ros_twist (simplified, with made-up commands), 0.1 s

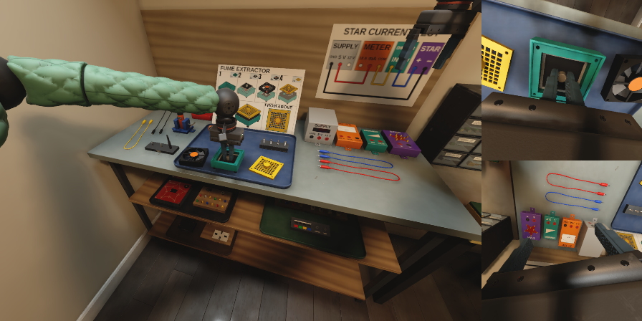R 672 -586 1147, 0 0 -100, 0 100 0, 110. L 706 -24 837, 0 0 -100, 39 92 0, 15. Camera 147 -13 1260, 78 -8 -62, -11 -99 0

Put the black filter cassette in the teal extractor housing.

right_twist: {linear: {x: 0.000, y: 0.000, z: 0.000}, angular: {x: 0.00, y: 0.00, z: 0.00}}
right_gripper: {position: 0.110}
left_twist: {linear: {x: 0.000, y: 0.000, z: 0.000}, angular: {x: 0.00, y: 0.00, z: 0.00}}
left_gripper: {position: 0.028}
